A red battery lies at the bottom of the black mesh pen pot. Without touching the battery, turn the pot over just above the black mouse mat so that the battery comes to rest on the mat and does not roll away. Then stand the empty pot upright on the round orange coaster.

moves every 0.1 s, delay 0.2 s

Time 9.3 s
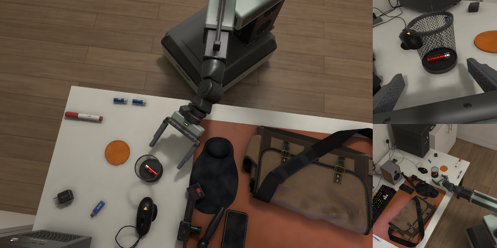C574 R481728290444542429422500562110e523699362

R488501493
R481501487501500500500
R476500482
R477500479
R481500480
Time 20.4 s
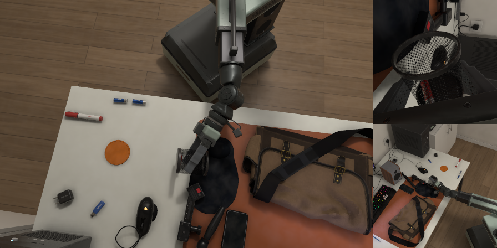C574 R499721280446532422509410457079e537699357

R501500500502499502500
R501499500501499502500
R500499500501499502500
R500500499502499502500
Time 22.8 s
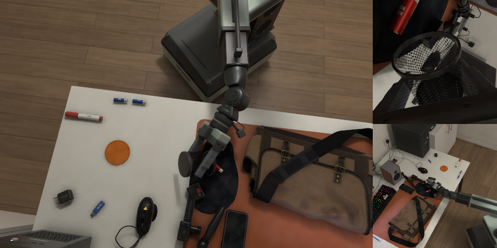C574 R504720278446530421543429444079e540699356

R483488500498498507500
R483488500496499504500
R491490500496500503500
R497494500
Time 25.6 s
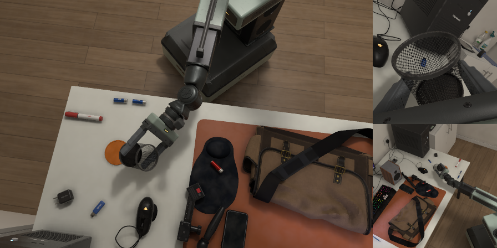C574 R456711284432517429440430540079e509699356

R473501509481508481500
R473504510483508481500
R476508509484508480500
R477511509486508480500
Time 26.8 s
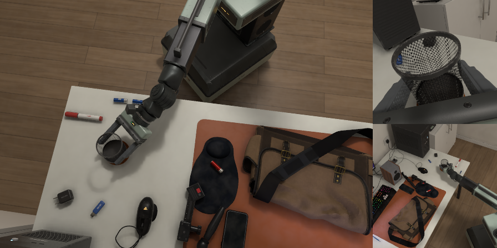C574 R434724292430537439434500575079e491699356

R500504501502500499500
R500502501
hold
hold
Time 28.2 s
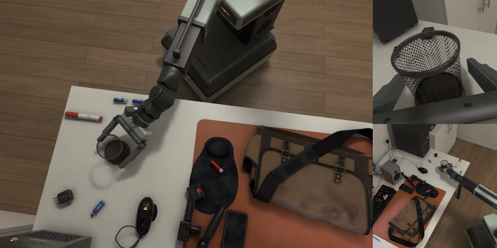C574 R435727292432541440434500575110e490699356

R511493509498500502500
R518489515497500504500
R523484520495500505500
R525478522493500507500
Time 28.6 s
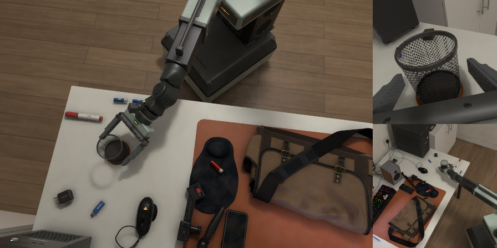C574 R439724296430537439434500575110e495699360

R524474522492500509500
R524471521492500510500
R520473518493500509500
R515479513494500507500
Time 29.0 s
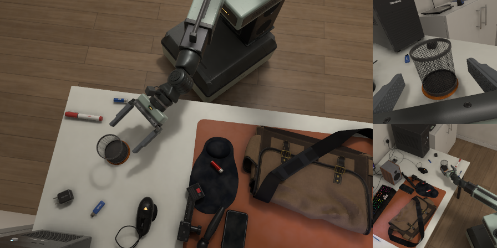C574 R448716304427524436434500575110e503699370

R508487507496500504500
R503494502
hold
hold
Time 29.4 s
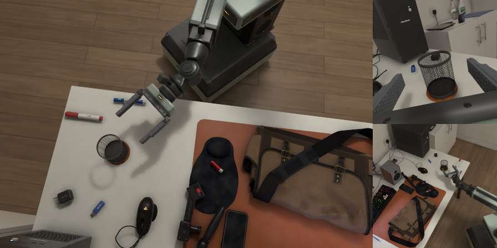C574 R454709309426514434433500575110e510699377

hold
hold
hold
hold
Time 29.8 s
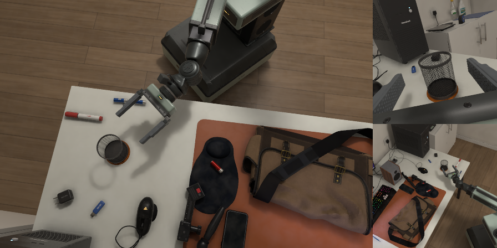C574 R454708309426514434434500575110e511699377

hold
hold
hold
hold
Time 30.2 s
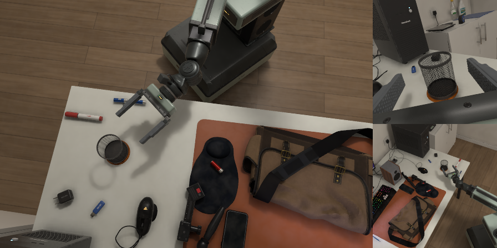C574 R454708309426514434434500575110e511699377

done
